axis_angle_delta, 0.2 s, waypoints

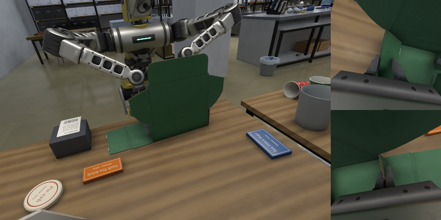R 497 -118 31, 40 1 -92, 3 -100 0, 2. L 453 107 73, 48 -3 -88, 1 -100 4, 36. Base. Camera 1047 -220 448, -82 26 -51, 35 94 -8

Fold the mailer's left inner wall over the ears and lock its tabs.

right position: 0.2 0.1 -0.2; rotation: -0.11 0.62 -0.78 0.4; gripper: 0.0
left position: 0.3 0.0 -0.1; rotation: 0.76 0.64 0.14 0.9; gripper: 0.0
base: 0.0 0.0 0.0
